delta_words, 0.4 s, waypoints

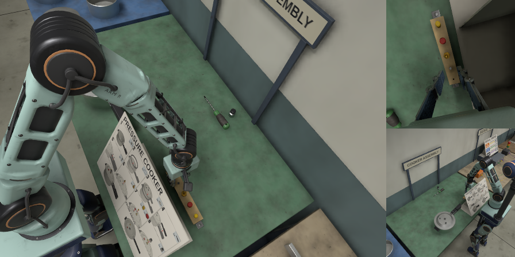R 36 838 271, 0 100 -1, -87 0 -50, 40. Base. Camera 1767, 9 86 50, 99 -10 0

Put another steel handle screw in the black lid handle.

R right 1 down 34 near 1 tipaway 0 close 20 B500500500
